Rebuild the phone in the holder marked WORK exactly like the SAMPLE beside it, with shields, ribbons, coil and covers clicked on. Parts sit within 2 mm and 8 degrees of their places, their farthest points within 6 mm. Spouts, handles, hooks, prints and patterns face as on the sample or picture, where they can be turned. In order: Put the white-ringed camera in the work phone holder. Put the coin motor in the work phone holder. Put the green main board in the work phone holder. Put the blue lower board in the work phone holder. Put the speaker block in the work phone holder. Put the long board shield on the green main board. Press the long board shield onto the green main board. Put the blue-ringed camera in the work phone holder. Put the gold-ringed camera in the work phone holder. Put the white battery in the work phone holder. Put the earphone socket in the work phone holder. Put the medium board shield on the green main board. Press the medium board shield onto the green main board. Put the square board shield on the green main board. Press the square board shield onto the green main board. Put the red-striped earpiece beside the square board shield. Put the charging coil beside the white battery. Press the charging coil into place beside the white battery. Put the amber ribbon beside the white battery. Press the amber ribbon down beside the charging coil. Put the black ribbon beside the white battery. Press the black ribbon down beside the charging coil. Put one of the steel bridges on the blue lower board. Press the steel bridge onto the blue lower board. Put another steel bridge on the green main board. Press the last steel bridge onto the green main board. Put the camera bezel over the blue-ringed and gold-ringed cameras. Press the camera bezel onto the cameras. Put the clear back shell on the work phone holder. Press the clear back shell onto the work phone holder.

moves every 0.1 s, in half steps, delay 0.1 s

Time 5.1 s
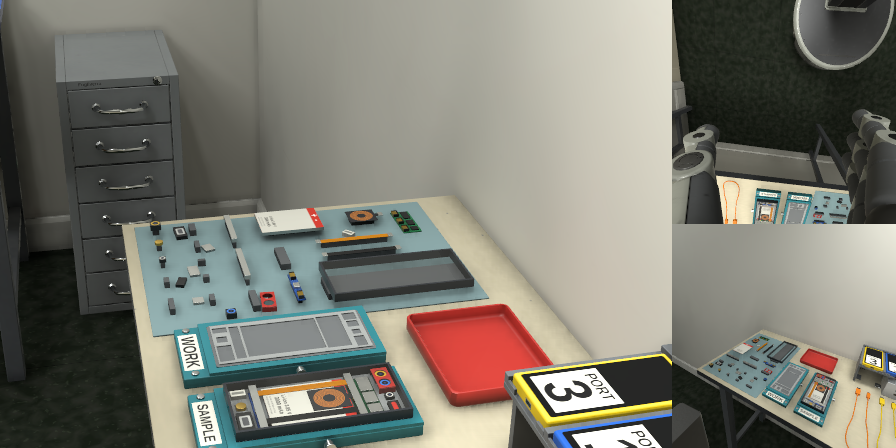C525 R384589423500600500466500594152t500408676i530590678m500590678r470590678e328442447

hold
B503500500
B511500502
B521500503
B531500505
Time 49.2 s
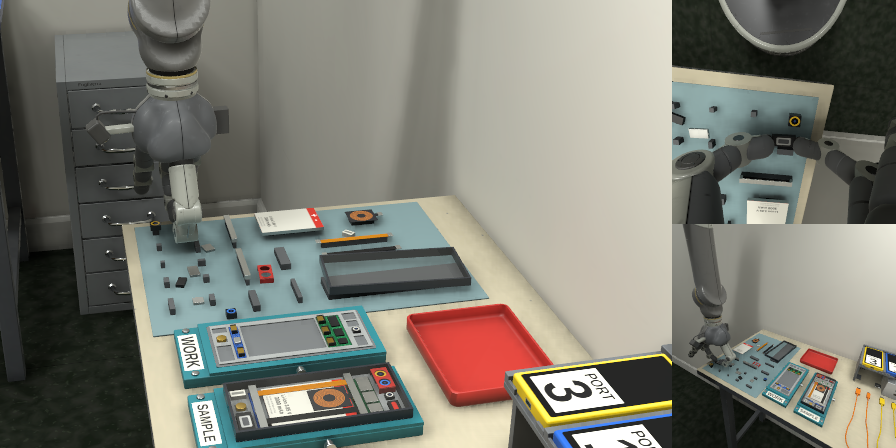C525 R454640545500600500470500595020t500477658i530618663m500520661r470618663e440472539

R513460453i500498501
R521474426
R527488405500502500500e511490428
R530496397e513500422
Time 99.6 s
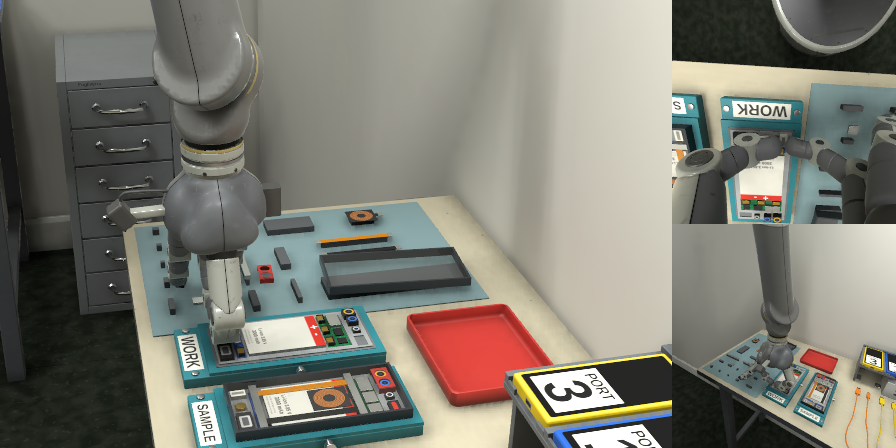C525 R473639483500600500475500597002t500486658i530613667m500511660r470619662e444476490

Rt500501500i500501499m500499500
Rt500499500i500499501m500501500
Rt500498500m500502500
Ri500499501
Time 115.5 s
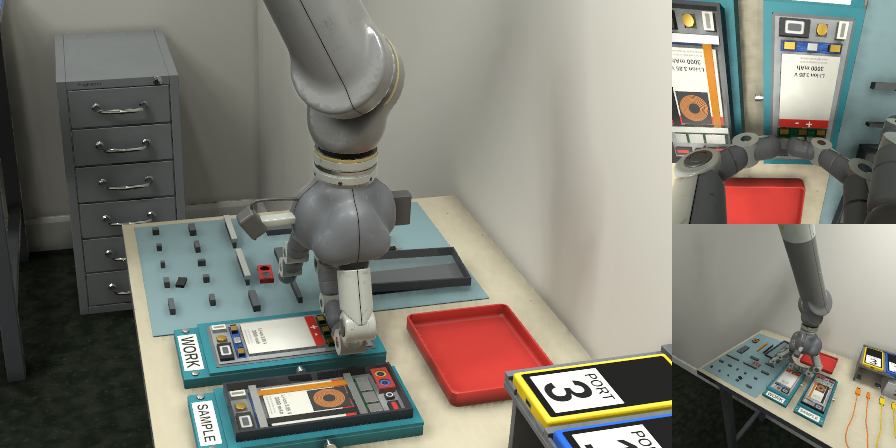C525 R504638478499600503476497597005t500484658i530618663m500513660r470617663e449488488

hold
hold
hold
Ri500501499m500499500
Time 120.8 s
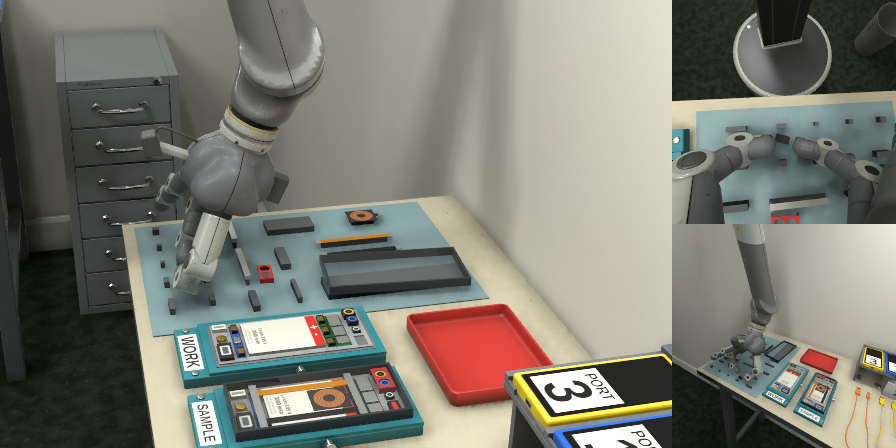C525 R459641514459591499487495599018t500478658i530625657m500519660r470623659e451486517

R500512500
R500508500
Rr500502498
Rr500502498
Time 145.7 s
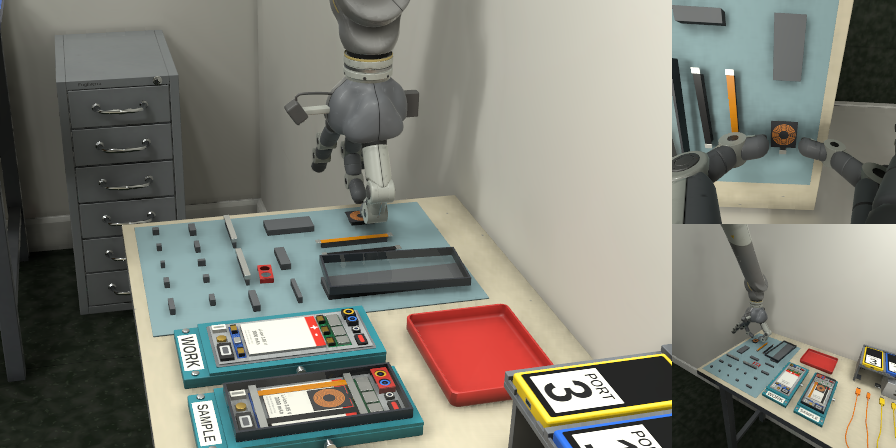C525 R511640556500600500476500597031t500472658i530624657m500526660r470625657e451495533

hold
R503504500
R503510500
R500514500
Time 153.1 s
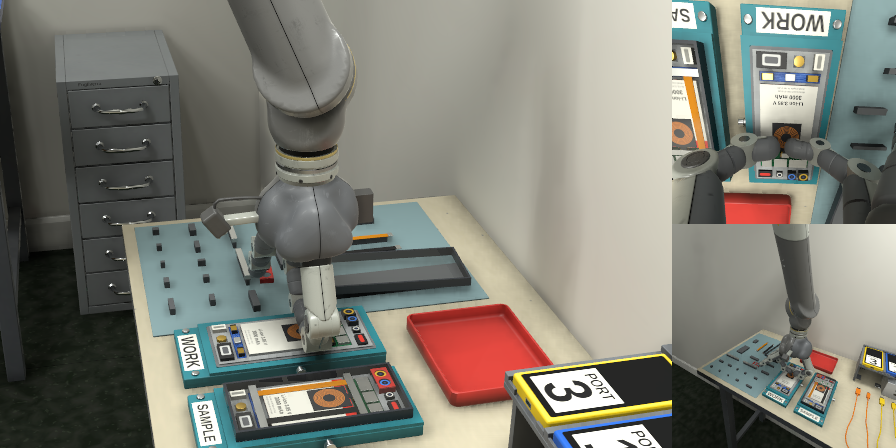C525 R496640481501600501476500597004t500484655i530625657m500510657r470625657e447485484

Rt500497503
hold
R496528505t500498503m500503503
R497514503t500501501i500497502m500500501r500498502
R497498503t500504500i500493506m500496499r500494505
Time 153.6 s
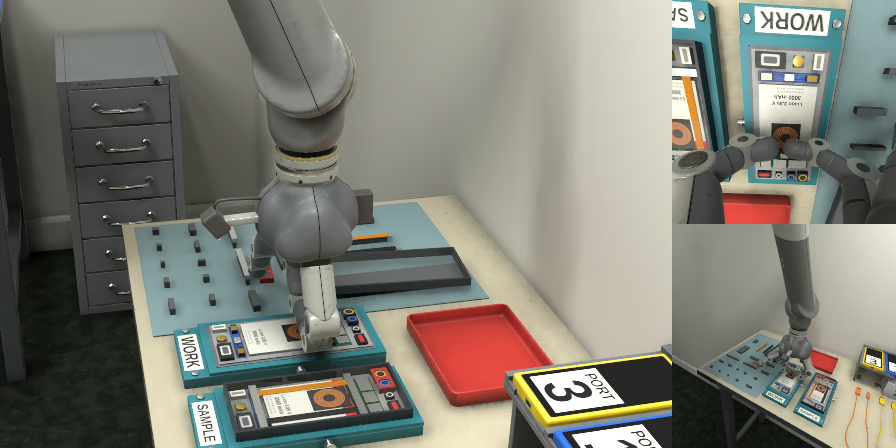C525 R495640481500600501476499597004t500483655i530623659m500509657r470624658e447485484

R497486503t500507499i500493506m500491497r500493506
R498474506i500492506m500493497r500492506
R503472515t500498503i500506495m500508504r500505496
R507478532
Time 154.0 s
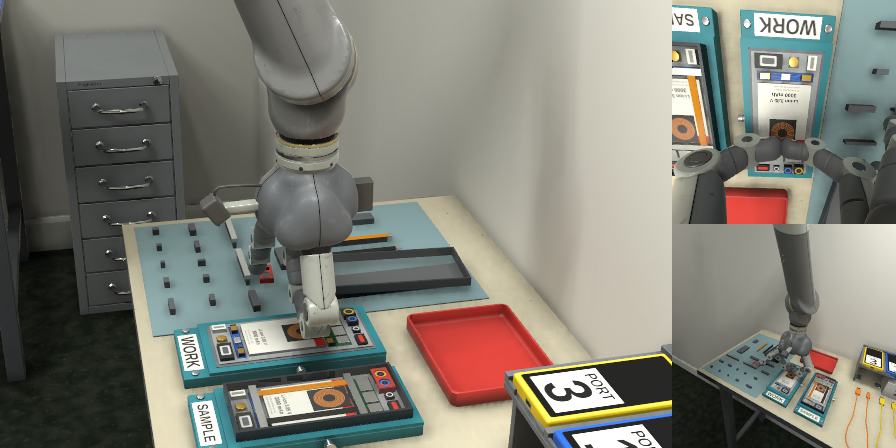C525 R496635484500600501476499597000t500486656i530620661m500509658r470621661e446481485

R510488556
R514494577i500502498
R518496591
R520498598
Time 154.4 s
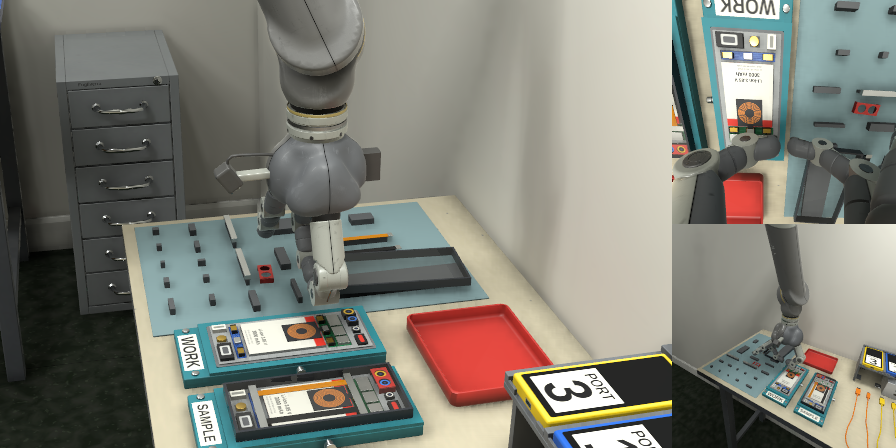C525 R498633498500600501476499597007t500484658i530624657m500514660r470624658e447479495

R520500600
R520502600
R518502599497500500500
R517502595
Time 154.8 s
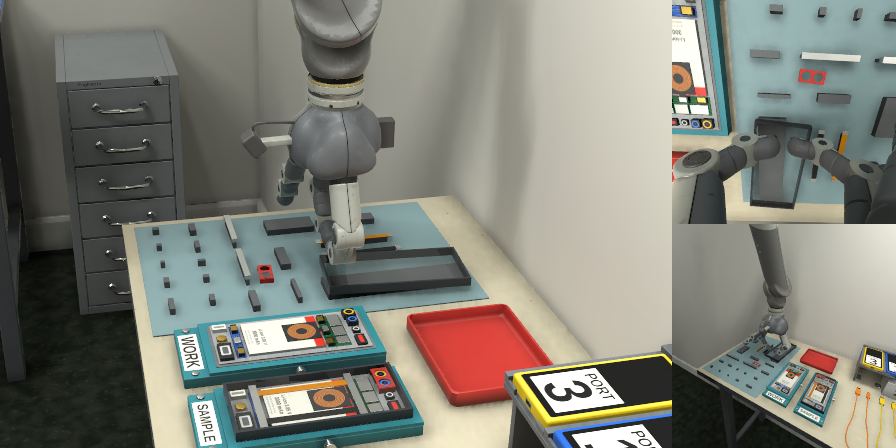C525 R503633520500600500476500597007t500484658i530624657m500514660r470624658e450482511

R516504587
R515508573
R510516556
R506524539
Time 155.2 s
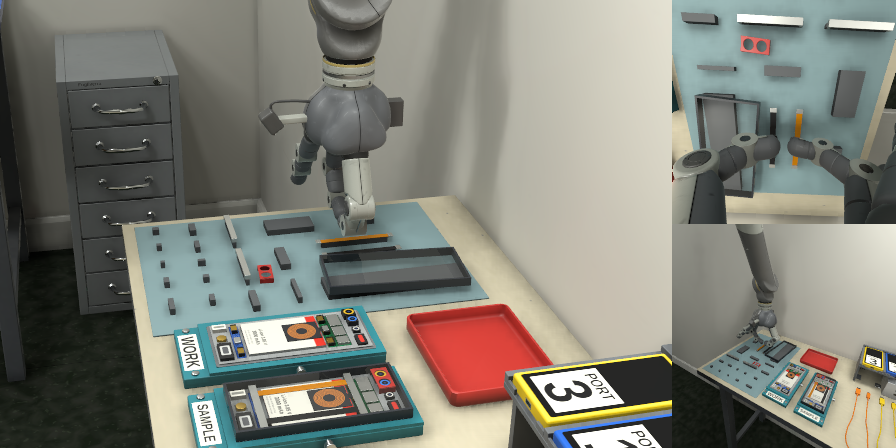C525 R506635537499600500476500597007t500484658i530624657m500514660r470624658e451486521

R504524519
R502520507
R503510500
hold
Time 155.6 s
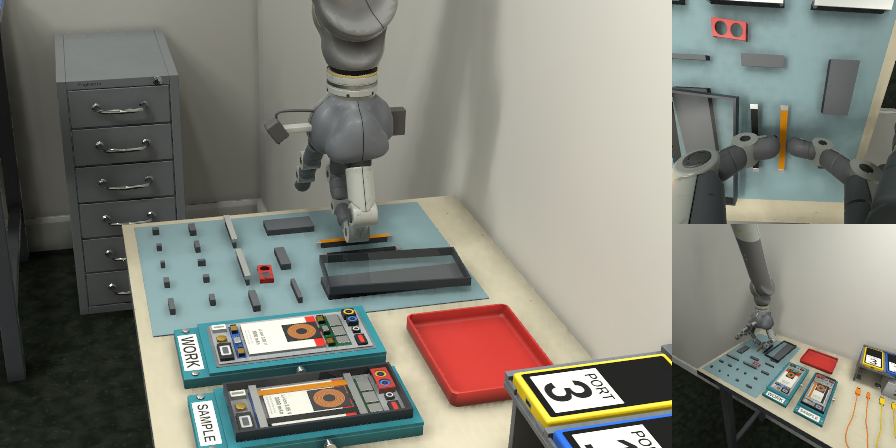C525 R506640540500600500476500597007t500484658i530624657m500514660r470624658e452490523

hold
hold
R498506499
R498512499
R500512500
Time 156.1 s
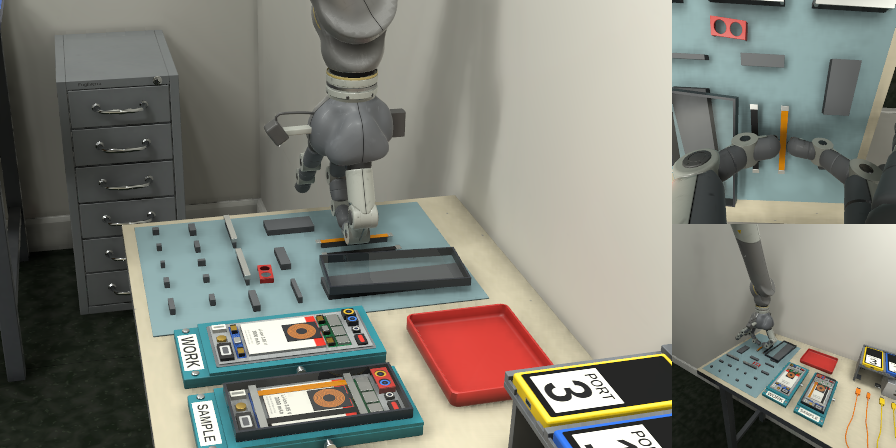C525 R506641540500600500476500597007t500484658i530624657m500514660r470624658e452491523

R500508500
R500504500
R500502500
hold
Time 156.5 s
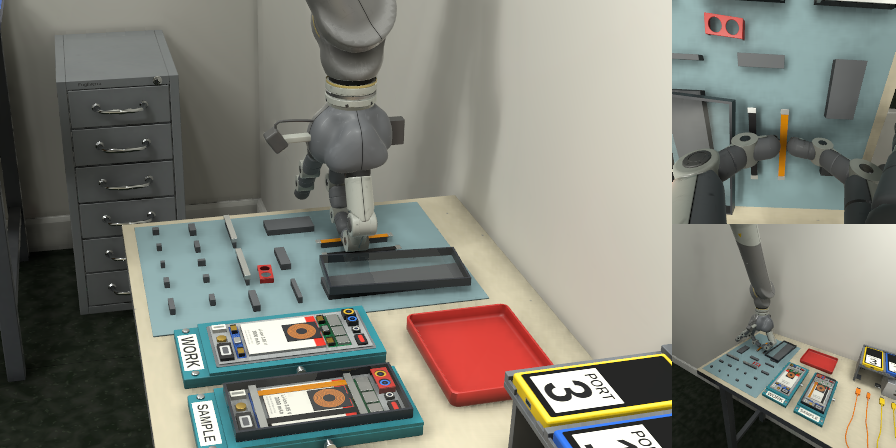C525 R506642540500600500476500597007t500484658i530624657m500514660r470624658e453492523

hold
Rt500505500m500496500
Rm500495500
Rt500505500m500495500
Rt500504500m500495500
R500498500t500500499i500499501m500499499
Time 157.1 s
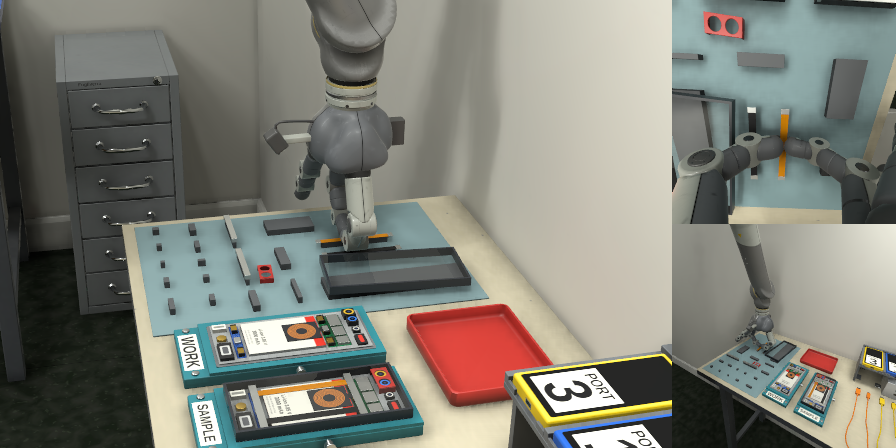C525 R506642540500600500476500597000t500488658i530624657m500510660r470624658e453492523

R500490500i500498502r500499500
R498478499t500501499i500497503m500499499
R494468485t500501500
R486464467i500499501r500503498
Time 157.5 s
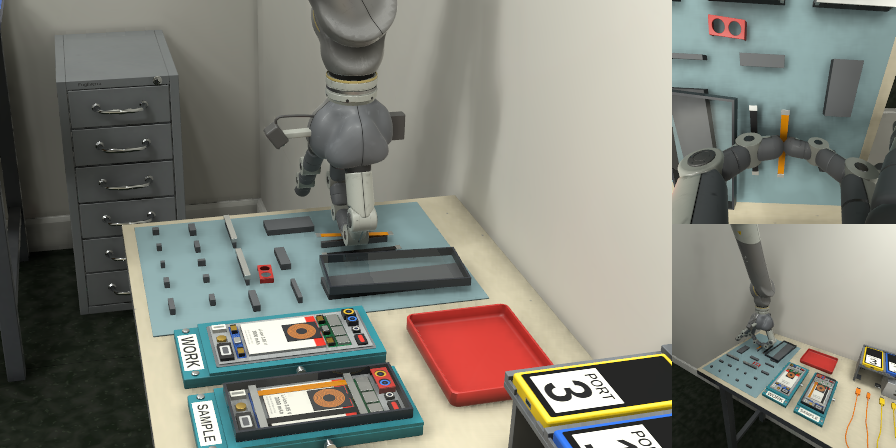C525 R506638538500600500476500597000t500488658i530622659m500509660r470618663e451488522

R478472442
R472484424
R468494413500498500500
R465498411r500499500
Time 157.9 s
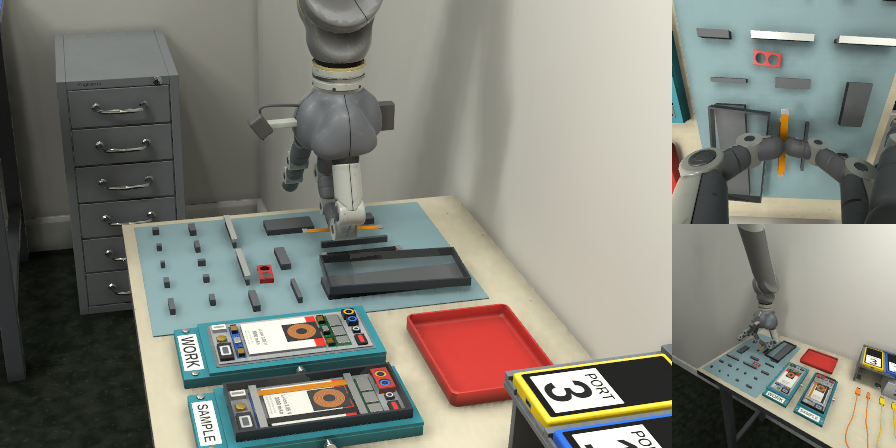C525 R500634523500600500475500597000t500488658i530622659m500509660r470622659e449480512

R464500409e491484448
R465500408r500499501
R465500411
R466502414
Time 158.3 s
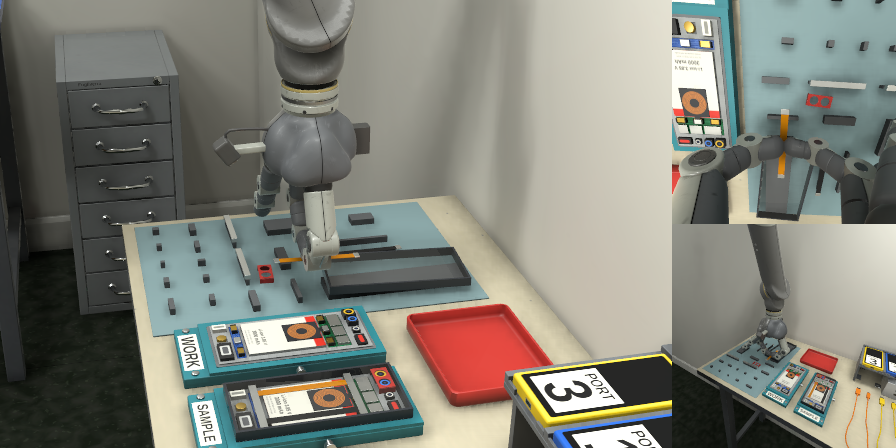C525 R493634505500600500475500597000t500488658i530622659m500509660r470621660e447477499

R471502423r500499501
R476504435
R480510449
R485514462r500500499
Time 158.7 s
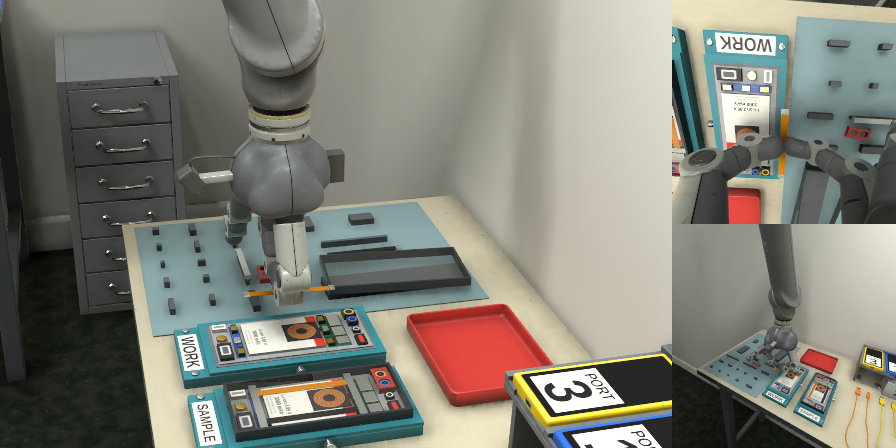C525 R487635488500600500475500597000t500488658i530622659m500509660r470620661e444476489

R491516477
R496516492r500500499
R498510499
hold
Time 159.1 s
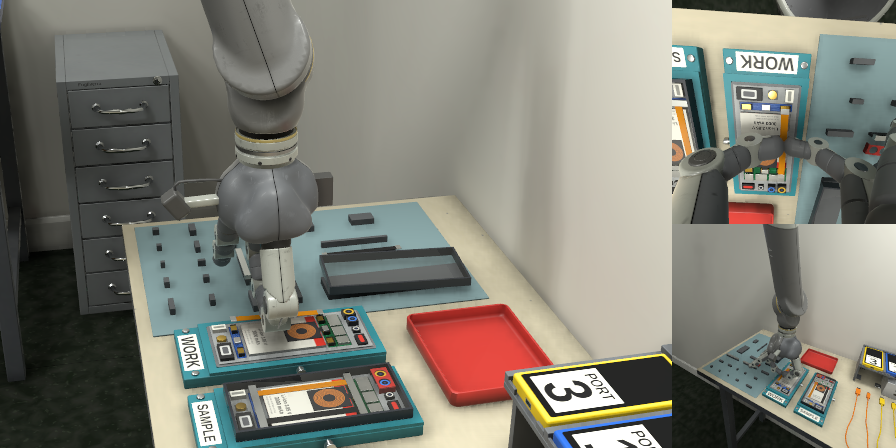C525 R485638485500600500475500597000t500488658i530622659m500509660r470620660e445478487

Rr500500501
hold
hold
R500504500500502500500
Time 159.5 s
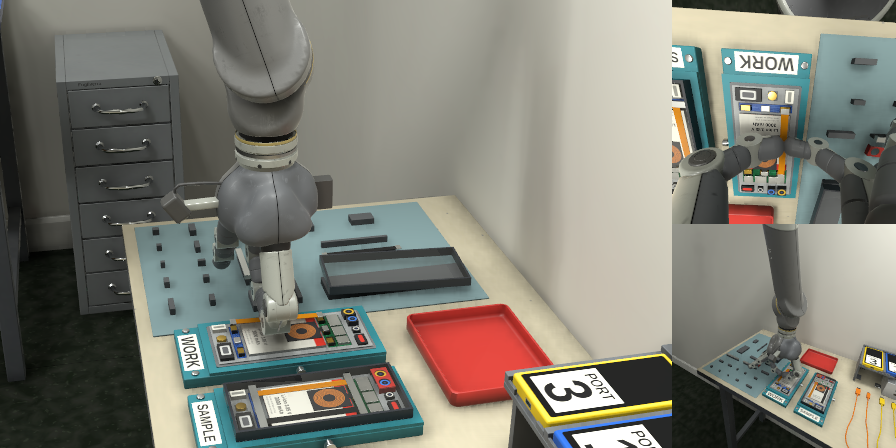C525 R485638485500600500475500597000t500488658i530622659m500509660r470620661e445478487

R501508498
R501508498
R500502500
hold
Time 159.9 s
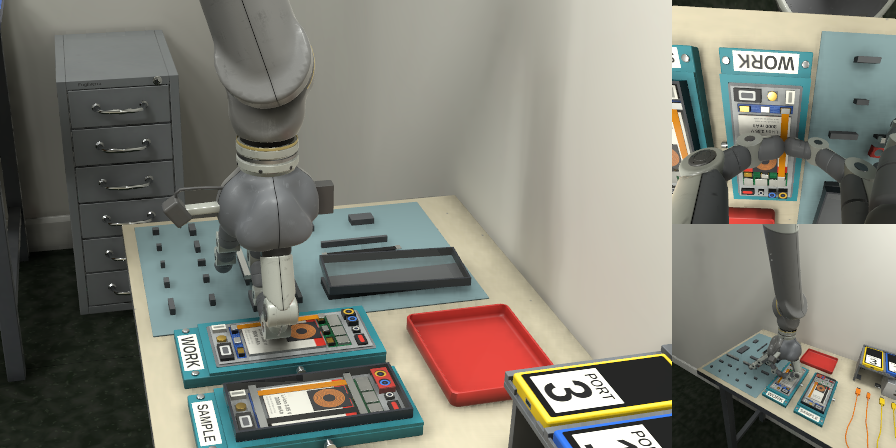C525 R486639485500600500476500597000t500488658i530622659m500509660r470620661e446479487

hold
hold
Rt500499500i500501499m500500499r500501499
Rt500497500i500502498m500503500r500503497
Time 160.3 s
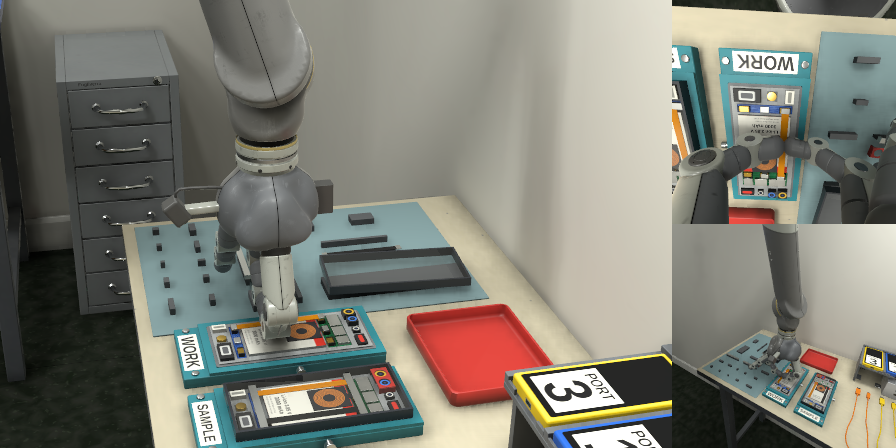C525 R485639485500600500476500597000t500488658i530622660m500510660r470620661e446479487

Rt500496500m500504500r500505496
Rt500496500i500504497
Rt500496500i500504496m500503500
Ri500502498
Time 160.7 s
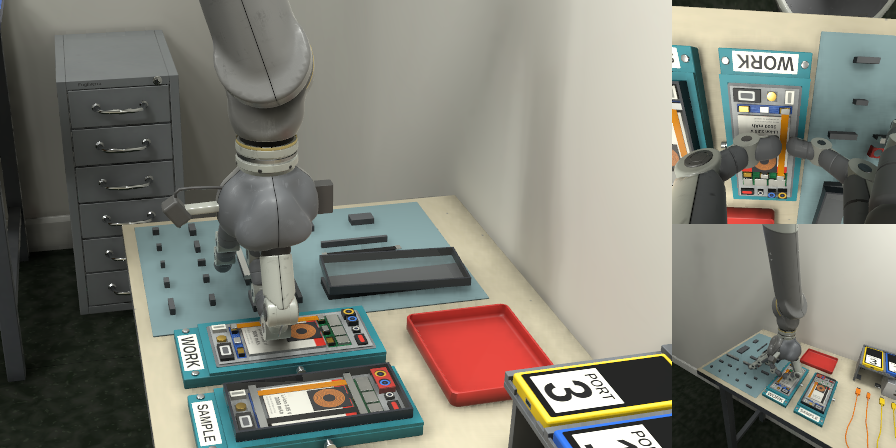C525 R485639485500600500476500597007t500484657i530624657m500514660r470625657e446479487

R500494500i500501499
R500488500t500500501
R500490500
Rt500501500
